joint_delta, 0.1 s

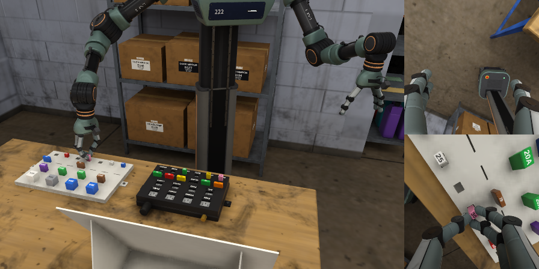R joints -21 56 75 57 -57 44, 308 -619 27, 6 -9 -99, 56 -82 11, 0, tips 0 -8 145, 12 13 147, -12 3 144. L joints 22 20 93 21 -115 91, 511 352 204, 0 0 -100, 0 -100 0, 126, tips 0 75 145, 12 -74 147, -12 -74 147. Torso joints 916. Base. Camera 1396 -466 678, -85 22 -48, 24 97 1

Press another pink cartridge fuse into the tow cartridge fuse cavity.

R478528524521503519500t500508496i500487495m500499499 B500500500
